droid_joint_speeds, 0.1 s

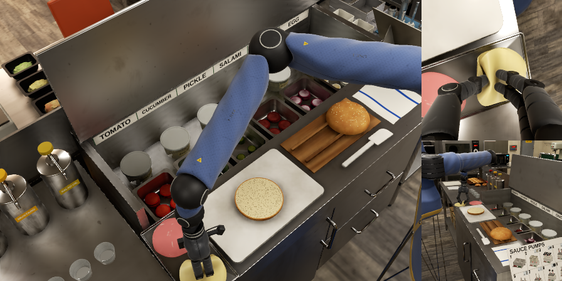R joints 93 -2 -109 85 -67 8 49, 697 244 133, -7 8 -99, -62 78 10, 12, tips 0 -18 176, 15 17 178, -15 17 178. Torso joints 787. Base. Camera 378 702 1369, 30 -57 -77, -92 -39 -7

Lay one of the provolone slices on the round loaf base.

[0.01, 0.01, -0.01, 0.01, 0.01, 0.01, 0.00, 0.99, 0.000, 0.036, -0.010, 0.000, -0.028, -0.006, 0.000, -0.029, -0.005, 0.003, 0.000, 0.000, 0.01]
